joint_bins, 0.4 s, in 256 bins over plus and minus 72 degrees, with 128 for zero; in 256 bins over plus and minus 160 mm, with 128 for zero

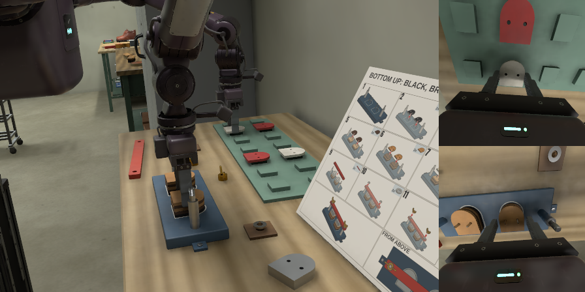R joints 98 25 -121 126 -63 -10 3, 306 -84 59, 0 0 -100, 7 -100 0, 64. L joints 96 58 -125 80 -61 8 -65, 494 418 31, -1 0 -100, 2 -100 0, 53. Torso joints 796. Base. Camera 275 -854 398, 13 94 -31, 99 -16 -7

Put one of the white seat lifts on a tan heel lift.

143 140 135 139 121 143 129 148 142 136 134 154 112 122 144 100 130 128 128 128
